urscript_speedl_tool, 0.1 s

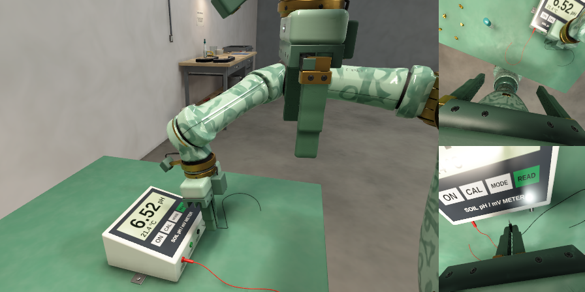R -20 379 478, 16 98 -6, 29 1 96, 5. L 92 106 311, 0 100 0, 12 0 99, 110. Camera 448, 0 39 92, 100 1 0

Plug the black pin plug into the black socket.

speedl(in_tool([0.000, 0.000, 0.000, 0.00, 0.00, 0.00]), a=5) # right
rq_move(255) # right
speedl(in_tool([0.000, 0.000, 0.000, 0.00, 0.00, 0.00]), a=5) # left
rq_move(0) # left
